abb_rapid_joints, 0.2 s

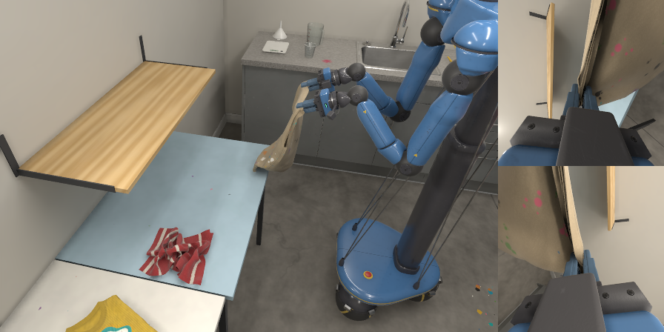R joints -19 1 134 -15 -70 -79, 549 -104 1160, 92 6 -40, 39 3 92, 13. L joints -24 2 133 -19 -71 -76, 547 84 1158, 91 -7 -40, -40 3 -92, 12. Torso joints 746. Base. Camera 493 1346 1851, 15 -77 -62, -98 -22 2
T_ROB_R: MoveAbsJ [-18.9,0.5,134.1,-14.6,-69.9,-78.6], vmax, fine, tool0;
T_ROB_R: g_MoveTo 12.5;
T_ROB_L: MoveAbsJ [-23.5,1.6,132.7,-18.6,-70.7,-75.6], vmax, fine, tool0;
T_ROB_L: g_MoveTo 12.4;
Set_torso [746.2];
Set_base [0.0,0.0,0.0];

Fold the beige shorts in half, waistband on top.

T_ROB_R: MoveAbsJ [-18.6,0.9,133.5,-14.2,-69.8,-78.8], vmax, fine, tool0;
T_ROB_R: g_MoveTo 0.0;
T_ROB_L: MoveAbsJ [-23.4,2.0,132.1,-18.6,-70.6,-75.6], vmax, fine, tool0;
T_ROB_L: g_MoveTo 6.1;
Set_base [0.5,-0.7,0.0];
